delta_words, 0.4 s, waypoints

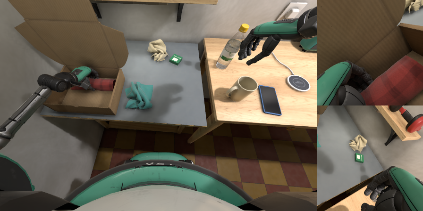R 293 286 322, 0 100 0, -47 0 88, 14, tips 15 32 124, 21 61 126, 4 61 126, -13 61 122, -27 64 110. L -339 514 406, 3 98 21, -16 22 -96, 52, tips 17 -3 124, 21 -70 126, 3 -69 126, -12 -67 122, -28 -64 110. Base. Head 0 55. Camera 542, 0 89 45, 100 0 0

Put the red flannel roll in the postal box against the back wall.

R right 0 ccw 1t500500499i500499500m500501500l500500500 L up 1 away 6 tipaway 2 close 15t499474498i500513497m501508498r500505499l500500500
